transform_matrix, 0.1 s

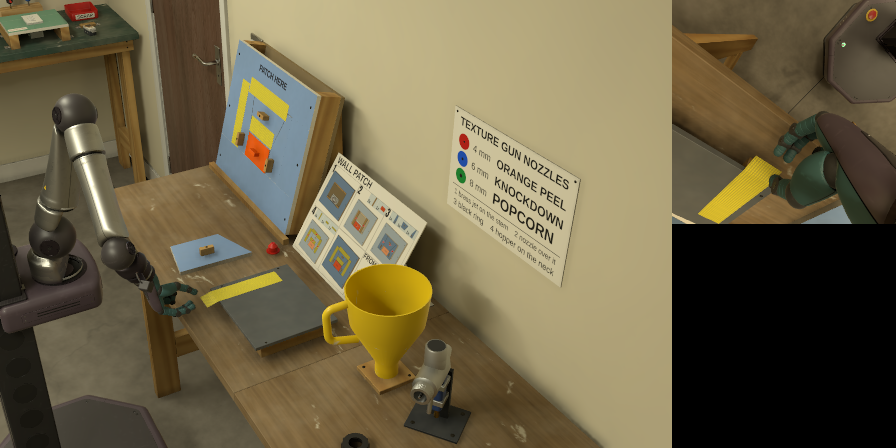R 308 -300 66, 94 1 -34, -34 0 -94, 22, tips 14 29 124, 24 65 125, 6 66 125, -10 40 66, -21 39 60. Base. Camera -215 -1934 1334, 42 74 -53, 87 -49 1
matrix: 0.015 -0.342 0.940 0.308 -1.000 -0.005 0.014 -0.300 0.000 -0.940 -0.342 0.066; gripper: 0.022; thumb: 0.014 0.029 0.124; index: 0.024 0.065 0.125; middle: 0.006 0.066 0.125; ring: -0.010 0.040 0.066; little: -0.021 0.039 0.060
base: 0.000 0.000 0.000

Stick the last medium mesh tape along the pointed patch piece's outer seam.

matrix: 0.011 -0.343 0.939 0.335 -1.000 -0.004 0.010 -0.302 0.000 -0.939 -0.343 0.052; thumb: 0.015 0.029 0.124
